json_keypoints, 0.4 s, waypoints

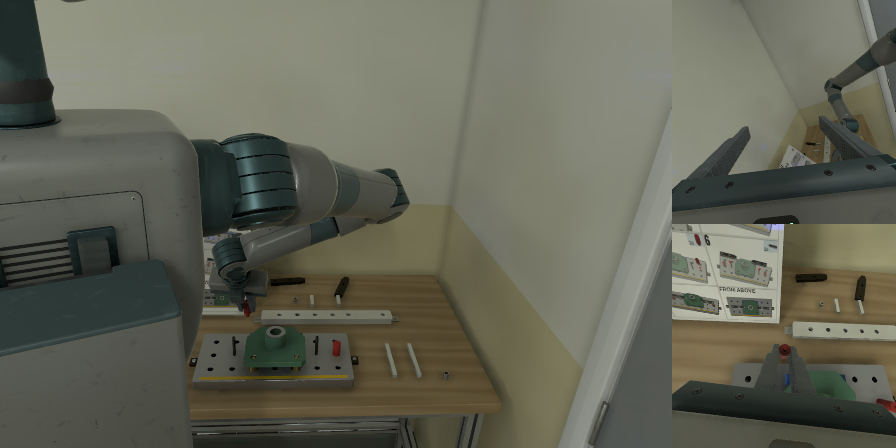R 510 -362 105, 49 -27 -83, -49 -87 -1, 18. L 597 50 615, 4 -100 -7, -94 -1 -35, 128. Base. Camera -497 -53 805, 80 -44 -41, -46 -89 6
{"right": {"points": [451.4, -330.2, 204.5, 519.2, -345.7, 104.8, 500.4, -379.2, 104.6]}, "left": {"points": [591.9, 169.1, 624.1, 527.5, 48.5, 589.8, 666.3, 50.6, 641.2]}, "base": [0.0, 0.0, 0.000]}

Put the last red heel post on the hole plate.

{"right": {"points": [398.9, -245.2, 196.4, 464.1, -262.7, 96.7, 455.7, -281.3, 96.5]}, "left": {"points": [591.5, 169.5, 624.1, 527.2, 48.8, 589.8, 665.9, 51.0, 641.4]}, "base": [0.0, 0.1, 0.000]}
